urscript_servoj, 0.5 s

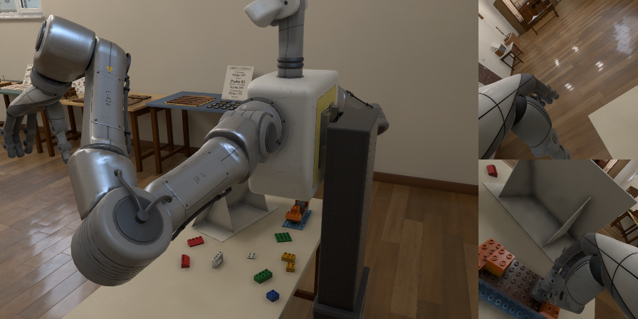R joints -40 60 -5 68 -31 27 82, 198 -713 111, 0 0 -100, 100 1 0, 26, tips 15 30 133, 25 72 135, 6 72 135, -12 46 60. L joints -3 83 48 139 93 -99 44, 402 449 667, 0 0 -100, -100 0 0, 104, tips 9 10 133, 25 -112 135, 6 -113 135, -11 -113 131. Torso joints 905. Base. Camera -241 974 917, 38 -86 -34, -92 -40 -2
servoj([-0.6962, 1.0419, -0.0831, 1.1781, -0.5378, 0.4684, 1.4350]) # right
rq_move(192) # right
set_thumb([0.015, 0.030, 0.133]) # right
set_index([0.025, 0.072, 0.135]) # right
set_middle([0.006, 0.072, 0.135]) # right
set_ring([-0.012, 0.046, 0.060]) # right
servoj([-0.0526, 1.4443, 0.8361, 2.4329, 1.6167, -1.7233, 0.7671]) # left
rq_move(0) # left
set_thumb([0.009, 0.010, 0.133]) # left
set_index([0.025, -0.112, 0.135]) # left
set_middle([0.006, -0.113, 0.135]) # left
set_ring([-0.011, -0.113, 0.131]) # left
set_torso([0.905])
set_base([0.000, 0.000, 0.0000])

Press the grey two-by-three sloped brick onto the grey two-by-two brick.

servoj([-0.6405, 0.9948, -0.1020, 1.0978, -0.5358, 0.5094, 1.3699]) # right
rq_move(228) # right
set_thumb([0.016, 0.060, 0.122]) # right
set_index([0.023, 0.056, 0.130]) # right
set_middle([0.006, 0.056, 0.129]) # right
set_base([0.000, 0.000, -0.0005])
